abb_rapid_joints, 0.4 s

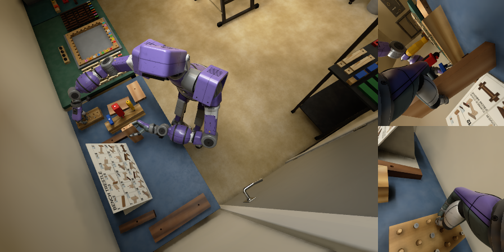R joints 43 65 -17 60 92 -54 -45, 483 -558 864, 0 0 -100, 97 25 -1, 0, tips 15 37 124, 16 56 124, 6 44 65, -10 41 58. L joints 54 21 -76 107 -20 -10 -38, 416 -186 947, 86 -52 0, 52 85 7, 13, tips 15 -24 124, 21 -52 126, 5 -52 125, -12 -52 122. Torso joints 460. Base. Camera 560 411 2111, -29 -23 -93, -49 87 -6
T_ROB_R: MoveAbsJ [43.0,65.1,-16.9,59.7,92.3,-54.3,-45.1], vmax, fine, tool0;
T_ROB_R: g_MoveTo 0.0;
T_ROB_R: Set_thumb [15.2,36.9,123.9];
T_ROB_R: Set_index [16.4,55.9,124.5];
T_ROB_R: Set_middle [6.5,44.1,64.8];
T_ROB_R: Set_ring [-9.9,41.4,57.6];
T_ROB_L: MoveAbsJ [53.8,21.3,-75.8,106.7,-19.9,-10.0,-37.9], vmax, fine, tool0;
T_ROB_L: g_MoveTo 13.3;
T_ROB_L: Set_thumb [15.4,-24.0,124.3];
T_ROB_L: Set_index [21.3,-52.2,126.2];
T_ROB_L: Set_middle [5.5,-52.4,125.3];
T_ROB_L: Set_ring [-12.4,-51.8,121.8];
Set_torso [460.4];
Set_base [0.0,0.0,0.0];

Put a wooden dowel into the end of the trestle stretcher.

T_ROB_R: MoveAbsJ [42.7,68.1,-16.0,63.4,92.5,-56.1,-41.7], vmax, fine, tool0;
T_ROB_R: Set_thumb [15.5,41.7,122.2];
T_ROB_R: Set_index [17.1,50.9,122.8];
T_ROB_R: Set_middle [6.5,44.8,64.2];
T_ROB_R: Set_ring [-9.9,42.2,57.0];
T_ROB_L: MoveAbsJ [53.9,21.4,-76.0,106.6,-19.7,-10.1,-37.8], vmax, fine, tool0;
T_ROB_L: g_MoveTo 0.2;
T_ROB_L: Set_thumb [21.5,-74.5,97.5];
T_ROB_L: Set_index [17.3,-18.3,106.2];
T_ROB_L: Set_middle [5.2,-42.4,120.2];
T_ROB_L: Set_ring [-11.8,-47.1,119.7];
Set_base [0.0,0.1,0.0];
